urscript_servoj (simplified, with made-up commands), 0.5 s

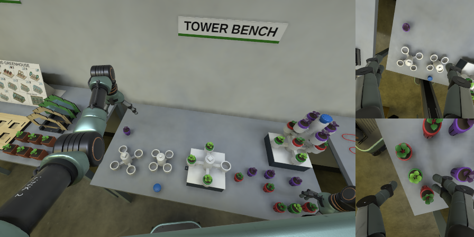R joints -35 58 66 88 -46 -6, 193 -611 812, 7 13 -99, 86 -50 -1, 73, tips 0 -46 146, 12 45 147, -12 45 146. L joints 51 0 47 0 -98 90, 657 236 1031, 0 0 -100, 0 -100 0, 126, tips 0 75 145, 12 -74 147, -12 -74 147. Torso joints 879. Base. Head -5 52. Camera 128 -9 1634, 61 -5 -79, -9 -100 0
right: servoj([-0.6094, 1.0065, 1.1547, 1.5300, -0.8052, -0.1103])
right: rq_move(107)
right: set_thumb([0.000, -0.046, 0.146])
right: set_index([0.012, 0.045, 0.147])
right: set_middle([-0.012, 0.045, 0.146])
left: servoj([0.8914, -0.0001, 0.8227, -0.0008, -1.7140, 1.5707])
left: rq_move(0)
left: set_thumb([0.000, 0.075, 0.145])
left: set_index([0.012, -0.074, 0.147])
left: set_middle([-0.012, -0.074, 0.147])
set_torso([0.879])
set_base([0.000, 0.000, 0.0000])
set_head([-0.0883, 0.9072])

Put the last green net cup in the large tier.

right: servoj([-0.5945, 0.9941, 1.1417, 1.5123, -0.8096, -0.1135])
right: rq_move(105)
right: set_thumb([0.000, -0.046, 0.145])
